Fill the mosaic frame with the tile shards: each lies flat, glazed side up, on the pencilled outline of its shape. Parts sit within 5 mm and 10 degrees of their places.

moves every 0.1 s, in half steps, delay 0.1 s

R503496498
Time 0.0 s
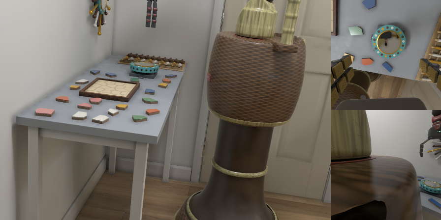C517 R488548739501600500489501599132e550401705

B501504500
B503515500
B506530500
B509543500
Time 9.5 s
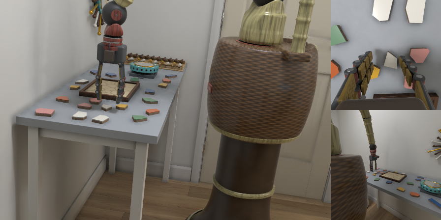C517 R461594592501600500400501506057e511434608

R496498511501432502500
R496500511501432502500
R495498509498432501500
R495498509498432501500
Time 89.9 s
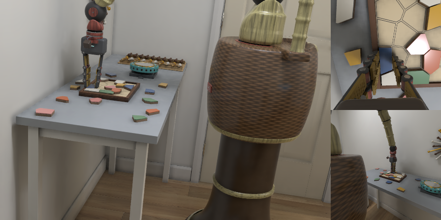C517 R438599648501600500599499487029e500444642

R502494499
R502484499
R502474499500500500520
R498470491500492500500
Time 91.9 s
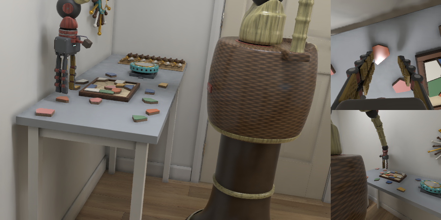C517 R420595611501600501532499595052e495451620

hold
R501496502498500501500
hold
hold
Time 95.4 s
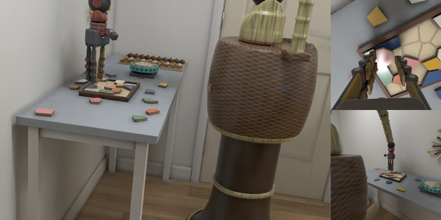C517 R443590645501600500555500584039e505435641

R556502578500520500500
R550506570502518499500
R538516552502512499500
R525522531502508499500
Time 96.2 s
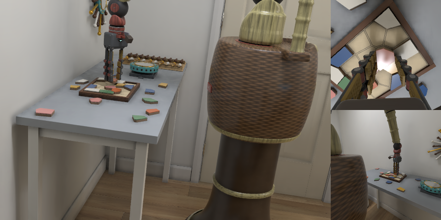C517 R457594666501600500569499573039e509435654

hold
hold
R502498499
R500500497498500501500
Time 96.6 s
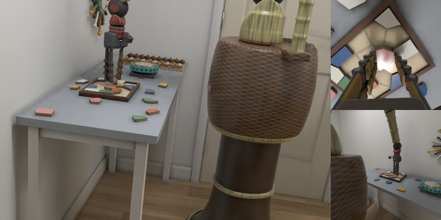C517 R457594666501600500569499573039e509435654

R500504497
R502508499
R503510500
R502510499500500500510
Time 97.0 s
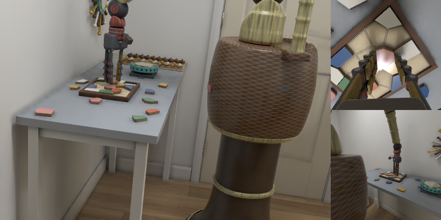C517 R457596666501600499569500573039e509436654

R502504499500500500507
hold
hold
hold
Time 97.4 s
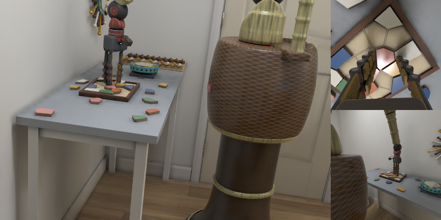C517 R457597666501600499569500573049e508437654

R502488499
R503480498500500500509
R513474490501496502500
R524474479500492500500
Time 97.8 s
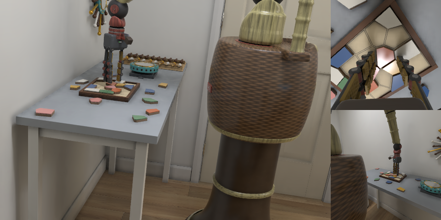C517 R457595666501600499569500573047e509436654

R542478462500484500500
R553484448500478500500
R566490438500476500500
R569490436500474500500
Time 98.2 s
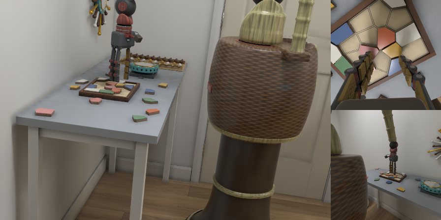C517 R466591658501600499559500581056e513430650

R572494433500472500500
R571496435500472500500
R573500435499472498500
R572502436499474498500
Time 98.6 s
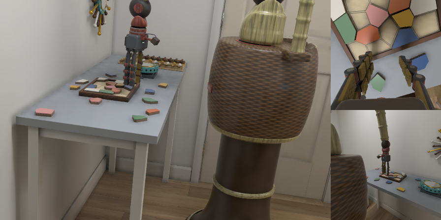C517 R481591644500600500542500591056e518424642

R566506441499476498500
R558510447500478500500
R543516461500484500500
R529518475499490498500
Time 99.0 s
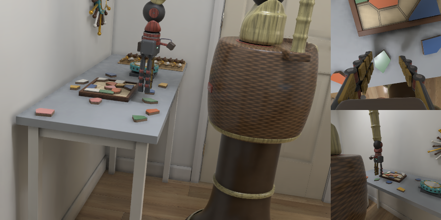C517 R494593632500600500526499597056e521423633

R514512489499494498500
hold
hold
hold
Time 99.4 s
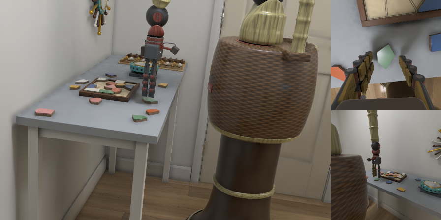C517 R496595630501600500522499598056e520424631

hold
hold
R500506503
R500516503
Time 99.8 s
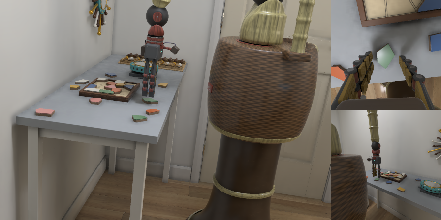C517 R496595630501600500522500597056e520424631

R501524502
R503522500
R503516500
R501508502
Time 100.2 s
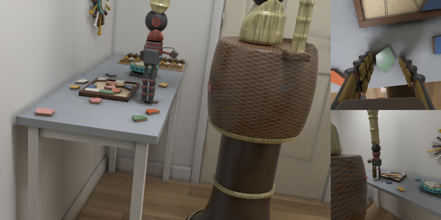C517 R496600630501600500522500597056e517428631

hold
hold
R503498500500500500485
hold
Re484500502
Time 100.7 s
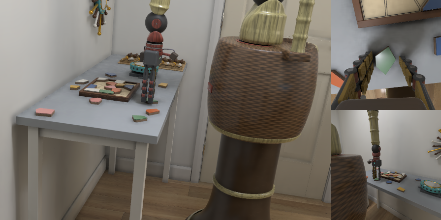C517 R496601630501600500522500597056e517430631

R501496502
hold
hold
hold
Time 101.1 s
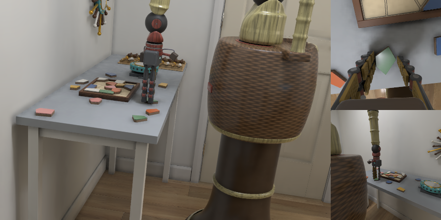C517 R496601630501600500522500597045e516429631

hold
R501494502498500501497
R501476502
R500454503
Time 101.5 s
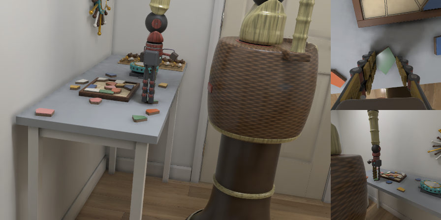C517 R496601630501600500522500597044e516429631

R489444511500502500500
R476448524
R456462542500504500500
R438476557500506500500
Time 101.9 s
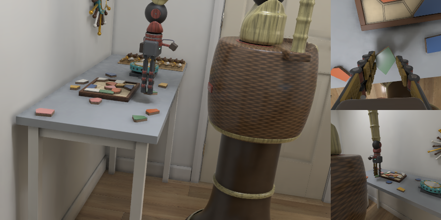C517 R494592632501600500523500597044e521422633

R423488568502508499500
R419496571502508499500
R423502568500506500500
R436508561501506502500
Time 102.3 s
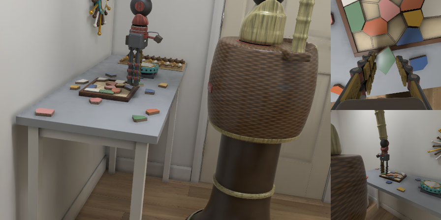C517 R478589645501600500528500596044e518423641

R453518544
R473524527501502502500
R489516511
R497504502
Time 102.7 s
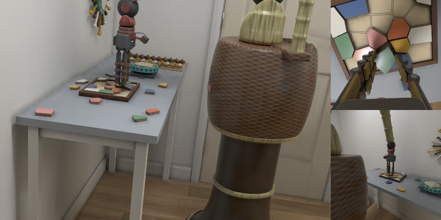C517 R468593655501600499531500595044e513430647

hold
hold
hold
R502498499
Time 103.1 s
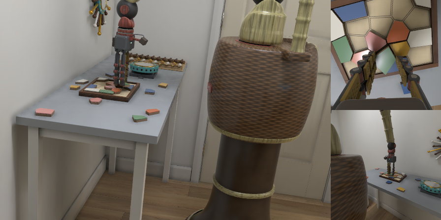C517 R467594655501600500531500595044e512430647

R500500497
R500506497
R502510499
R503512500
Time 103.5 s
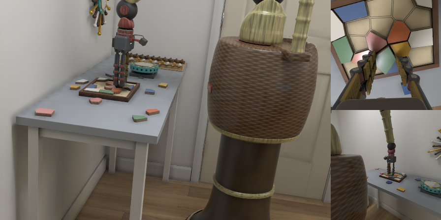C517 R467595655501600500531500595044e512431647

R503510500500500500507
hold
hold
hold
